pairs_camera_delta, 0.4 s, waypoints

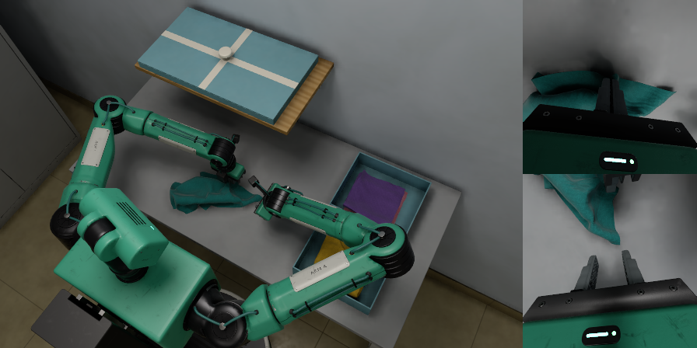R 5 90 1529, -25 4 97, 53 -83 17, 39. L -102 20 1638, 11 43 90, 85 42 -31, 2. Base. Camera 1452, -8 -50 -86

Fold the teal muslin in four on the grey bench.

R: position x=+0 y=+0 z=+0 rotation rx=-0.1 ry=+0.0 rz=+0.0 | L: position x=-2 y=-1 z=-8 rotation rx=-0.1 ry=+0.0 rz=+0.0 grip=+3 | base forward=+0 left=+0 turn_left=+0.0
